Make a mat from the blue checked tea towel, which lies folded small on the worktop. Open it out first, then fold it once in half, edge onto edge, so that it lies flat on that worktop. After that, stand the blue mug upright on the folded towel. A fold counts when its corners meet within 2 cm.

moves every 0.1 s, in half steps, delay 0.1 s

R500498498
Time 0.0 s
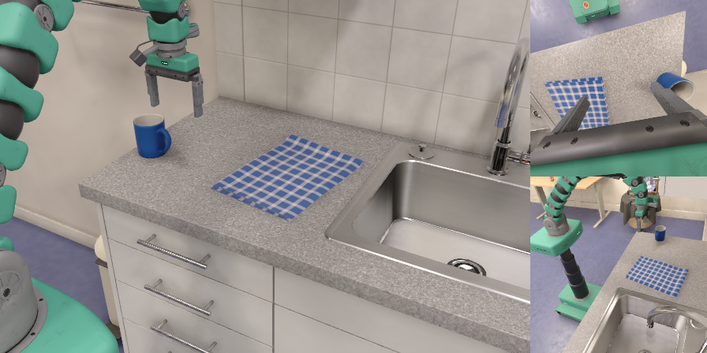C531 R449629537500600500413500549110e432536486

R493502505502496500500
R485506517504488501500
R476512531506480501500
R468518545510474500500
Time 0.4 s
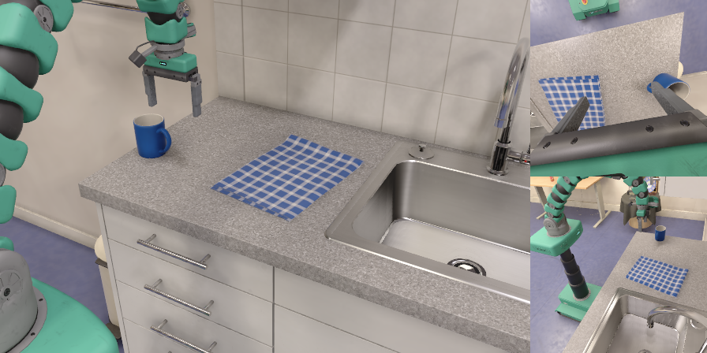C531 R447630540499600502410499544110e431536487

R462522554512468500500
R460522557514466499500
R461520559514466499500
R459520559514466499500
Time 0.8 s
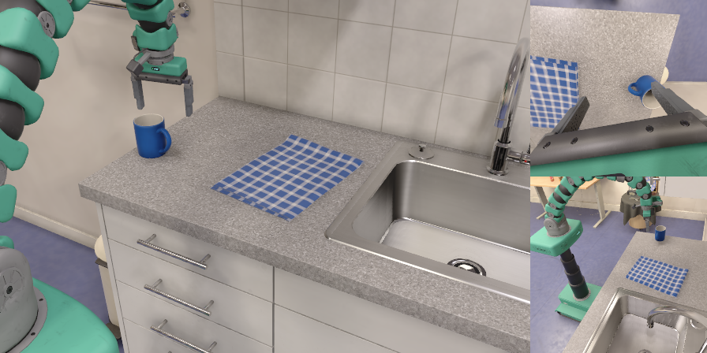C531 R439636551498600509402496521110e427542492

R459522559516464499500
R461526559518464496500
R464524554515468495500
R465526548513470495500
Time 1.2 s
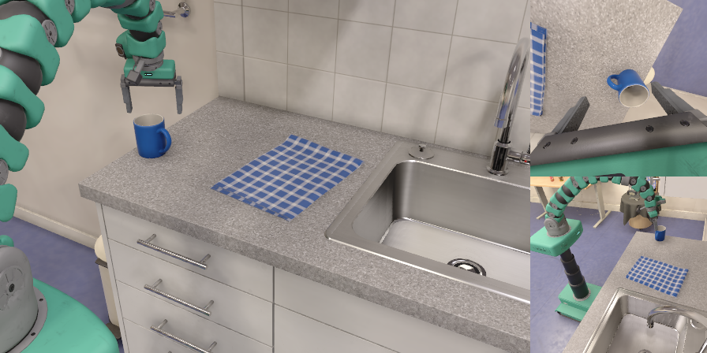C531 R430642564496598518400497495110e423548498

R471522540514476497500
R479516529510482498500
R489506515506490499500
R495500505504496499500
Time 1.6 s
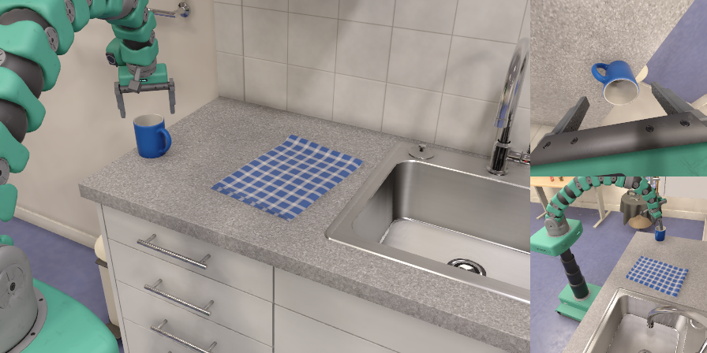C531 R425647571494597524402500479110e420554502

hold
hold
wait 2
R500496498
R500494498
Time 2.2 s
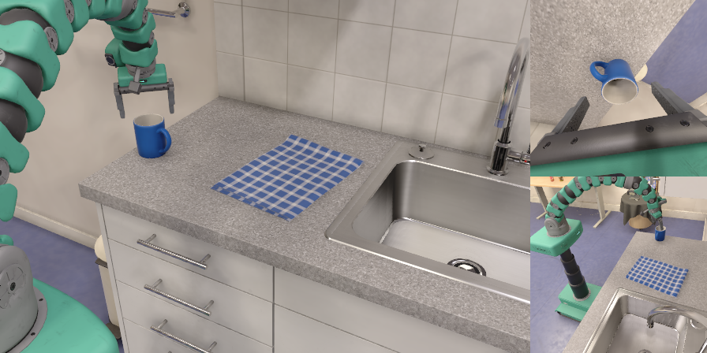C531 R425647572494597525402500478110e420555502

hold
hold
R500500500
R499514506
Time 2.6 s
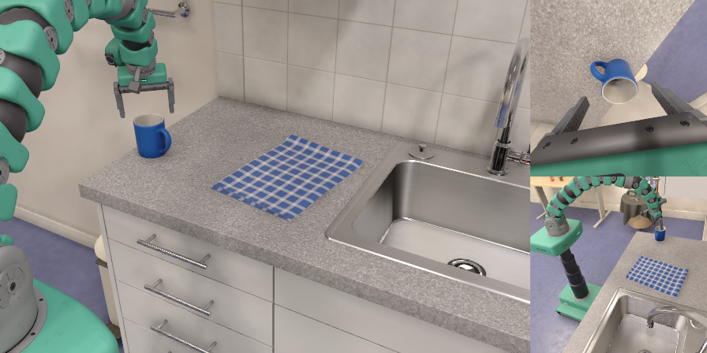C531 R425646572494597525402500478110e420554502

R496532513
R496548521
R494554524
R496558521
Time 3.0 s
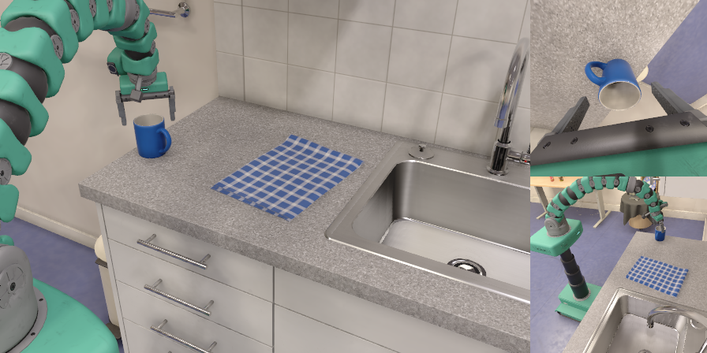C531 R424655575494597525402500478110e420560505

R495556517
R496544513
R498534509
R499516504
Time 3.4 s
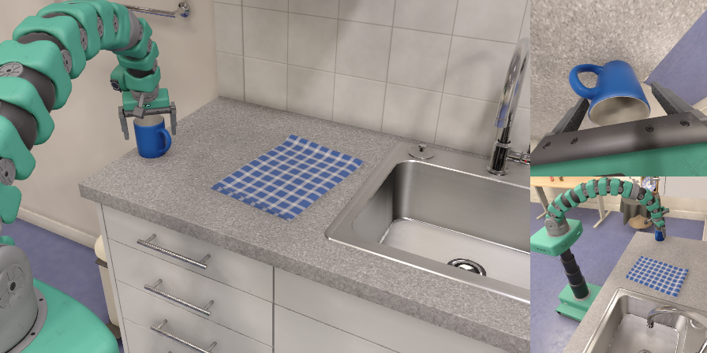C531 R423666579494597525402500478110e420571510

hold
R500494498
R500494498500500500460
R500496498500500500460
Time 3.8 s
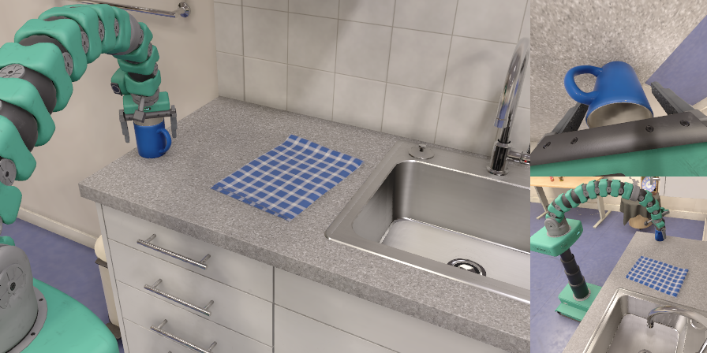C531 R423668579494597525402500478110e420573510

R500496498500500500460
R500496498500500500460
R500496500500500500490
R500496500500500500490
R500496498500500500490
hold
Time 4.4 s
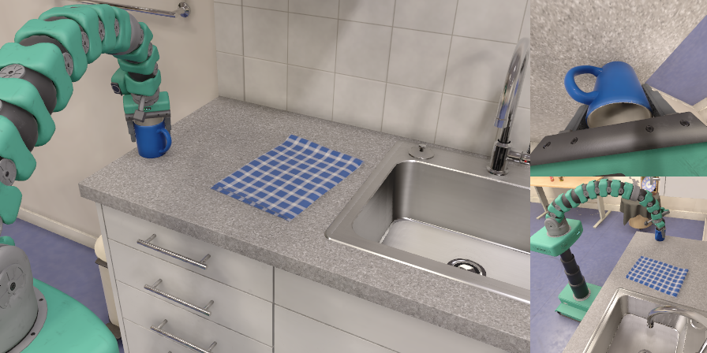C531 R423668579494597525402500478079e420573510

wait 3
R503476495
R510454490
R531444471500504500500
R552454453500508500500
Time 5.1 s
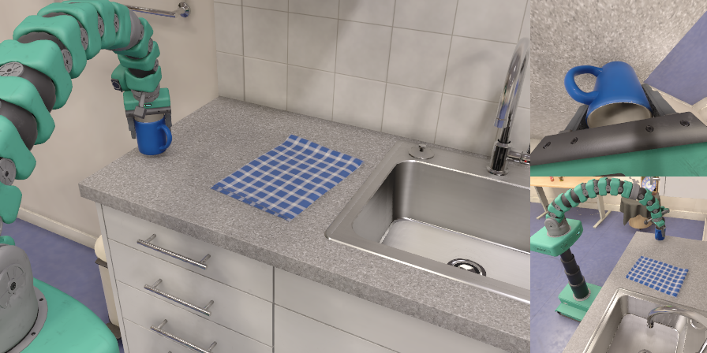C531 R424663578494597525402500478079e421570509

R567472438500512500500
R576484432500516500500
R582498429498516500500
R584496428498516498500
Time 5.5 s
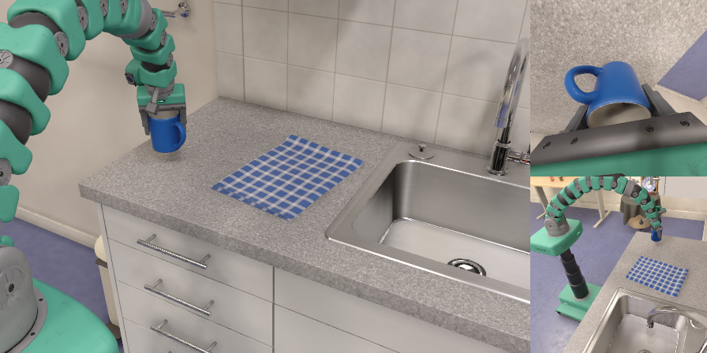C531 R438658567496596527401500486079e429559500

R582496429498516498500
R581496427498516500500
R583496426500516500500
R582494429500516498500
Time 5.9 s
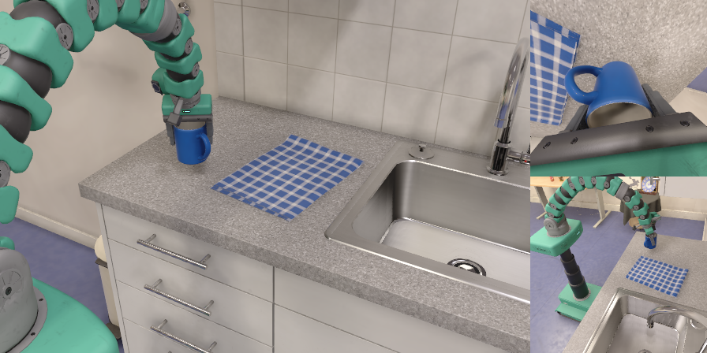C531 R456658552499597526400499498079e441554491

R582496429498516498500
R584496428498516500500
R583496426500516500500
R581496427500516498500
